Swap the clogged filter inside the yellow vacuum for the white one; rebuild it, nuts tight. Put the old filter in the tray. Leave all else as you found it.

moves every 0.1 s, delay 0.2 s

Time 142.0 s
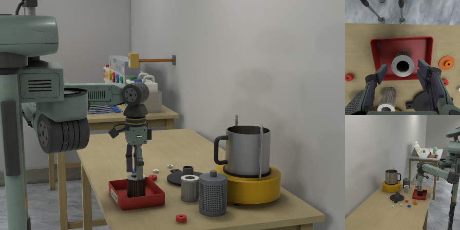C510 R472609628500600500469500595073e384557649

R547490500
R554493500
R557494500e560487513
R558495500e560488508
R552498500
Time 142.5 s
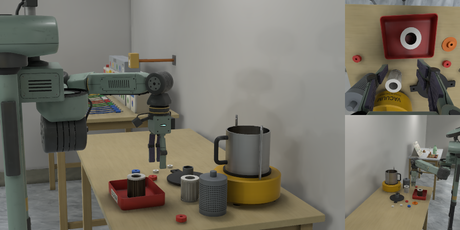C510 R492602628500600499469500595070e404549657

R541503500
R526509501
R512513501
R504509500
R500503500
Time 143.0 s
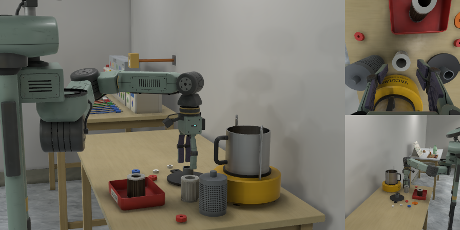C510 R513604628500600499469500595070e429547659

hold
hold
R500508499
R500516497
R500524497
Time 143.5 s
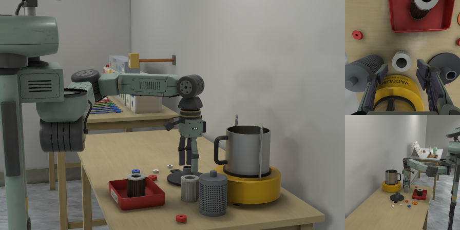C510 R513606628500600500469500595070e429548660

R501526498
R500522499
R500516500
R500508500
R500503500
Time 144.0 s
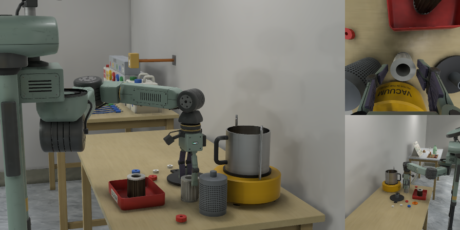C510 R514616627500600500469500595070e430553660

hold
R500499500500500500481
hold
hold
hold
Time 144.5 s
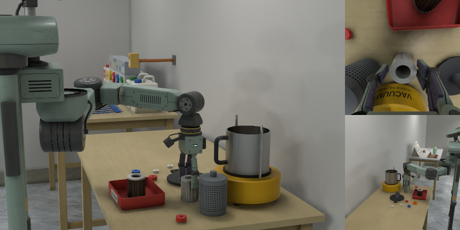C510 R514618627500600500469500595063e430554660

hold
hold
hold
hold
R500494500
R500486500
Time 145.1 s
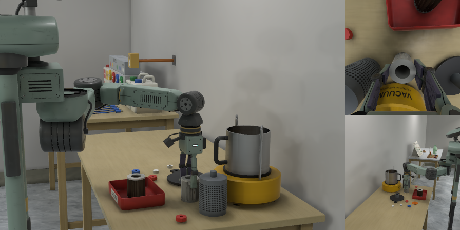C510 R514618627500600500469500595056e430554660

R500473501
R500462501
R500453500
R500448500
R500445500
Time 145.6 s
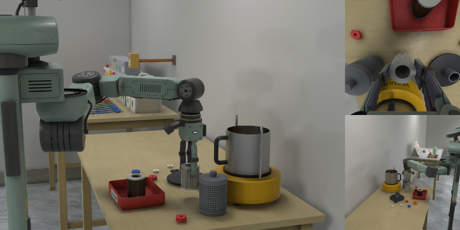C510 R514605627500600500469500595056e429549660

R500446500
R502445500
R506446501
R514448502e517472488
R522451504
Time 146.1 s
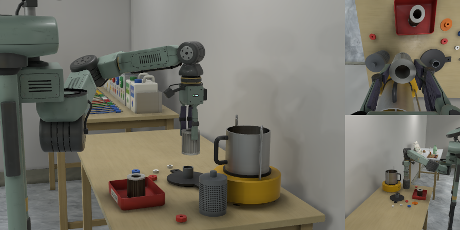C510 R514577627500600500469500595056e430537656

R533459506
R541469508
R549480509501500500500
R553490510
R556499510
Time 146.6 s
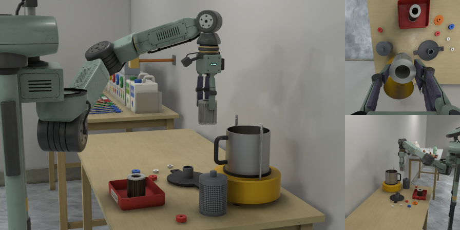C510 R529555630500600499469501595056e444525650

R554506510
R548511510
R539515508
R524524505
R512534503
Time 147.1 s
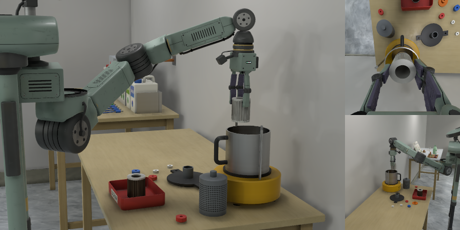C510 R557557635499600499470500595056e473527639

R504540502
R501538501
R500530500e493512509
R500522500e496506505
R500511500e498502502
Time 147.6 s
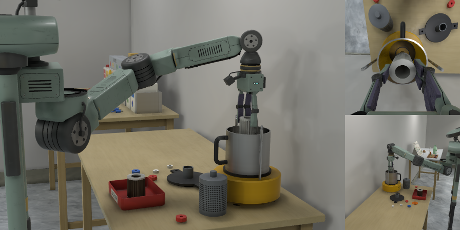C510 R560574635500600500469500595056e472535643

Re499502501
hold
hold
R499503500
R499507500
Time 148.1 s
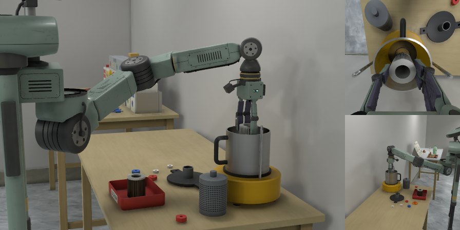C510 R560577635500600500469500595056e472536643

R500509500
R500509500
R500510500
R500513500
R500517500
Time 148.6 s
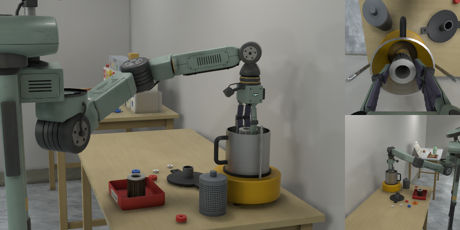C510 R559580635500600500469500595056e472537644

R500521500
R500523500
R500523500
R500523501
R500522501
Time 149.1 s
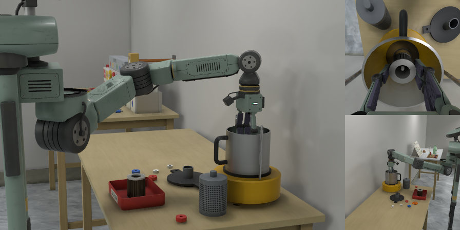C510 R559588635500600500469500595056e471541646

R500519500
R500517500
R500514500
R500513500
hold
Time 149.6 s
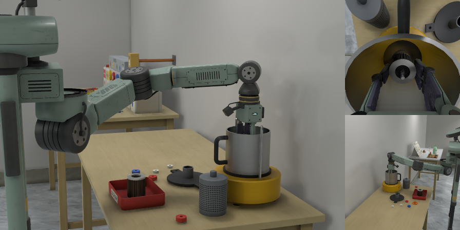C510 R560595635500600500469500595056e471544647

hold
R500503500
R500500500500500500513
hold
hold
hold
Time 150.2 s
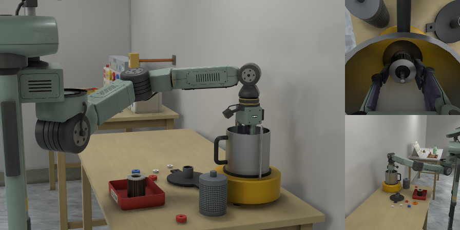C510 R560596635500600500469500595057e470545648

hold
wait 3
R500492500
R500483500
R500471500
R500463500
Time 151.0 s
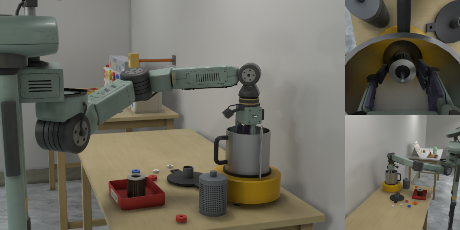C510 R560596635500600500469500595069e470544648

R500457500
R499455500
R497455501500499501500
R492455503500498501470
R481465507500497500500
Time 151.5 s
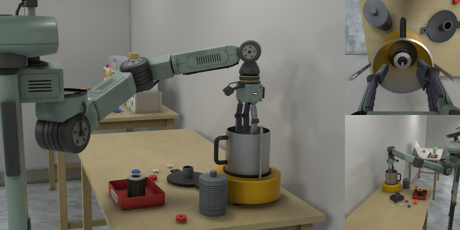C510 R559576635500600500469500595069e471536644

R469482511500497500500
R459502515500497500500
R453517517500497500500
R451525517499496500500
R450528517499496501500e446510519
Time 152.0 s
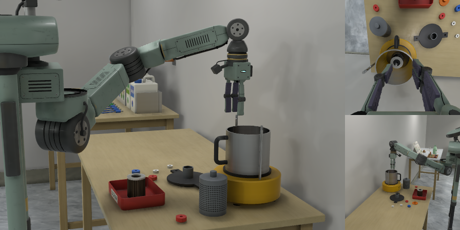C510 R545564640501600501465500593040e456530649

R450529517499496501500
R449529518500496501500
R450528518500496500500
R450528517500496501500
R451527517499496501500
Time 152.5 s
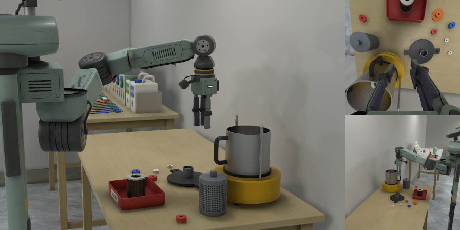C510 R522577648501600500459500591039e434535655

R451527517499496501500
R450528518500496500500
R452527517500496500500
R451527516500496501500
R450527517500496501500
